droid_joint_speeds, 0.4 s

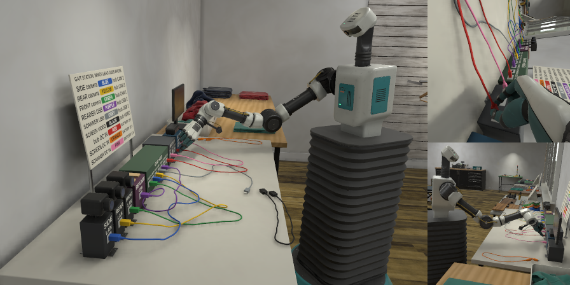R joints 50 17 63 42 -64 -91, 722 -339 852, 60 -27 -76, 41 91 0, 0, tips 17 36 124, 17 57 126, 6 45 63, -10 43 56, -22 42 51. Torso joints 283. Base. Camera 1192 1078 1325, -39 -87 -28, -92 40 2

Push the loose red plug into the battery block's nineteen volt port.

[0.01, 0.00, -0.02, 0.01, 0.01, -0.01, 1.00, 0.007, 0.036, -0.028, 0.011, -0.034, -0.032, 0.000, 0.000, 0.000, 0.000, 0.000, 0.000, 0.000, 0.000, 0.000, 0.000, 0.000, 0.000, 0.000]
